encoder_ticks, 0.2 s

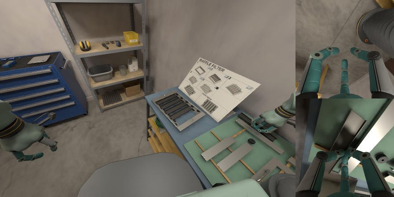R joints 78 93 -97 67 -102 83 23, 294 -723 890, 6 3 -100, -25 97 1, 0, tips 0 -8 143, 5 3 142, -5 3 143. L joints 110 78 -106 133 -120 109 -81, 332 360 1005, 0 0 -100, -17 -99 0, 34, tips 0 25 147, 22 -12 146, -21 -13 147. Torso joints 388. Base. Camera 105 -16 1428, 72 -13 -68, -18 -98 0
2937,3104,943,2813,884,2994,2315,0,0,-8,143,5,3,142,-5,3,143,3303,2937,837,3558,684,3286,1128,34,0,25,147,22,-12,146,-21,-13,147,388,0,0,2048

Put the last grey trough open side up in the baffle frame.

2954,3124,984,2842,833,3052,2318,29,0,15,127,-23,-13,116,23,-13,115,3303,2938,837,3558,683,3286,1127,34,0,25,147,22,-12,147,-21,-13,147,388,0,0,2048
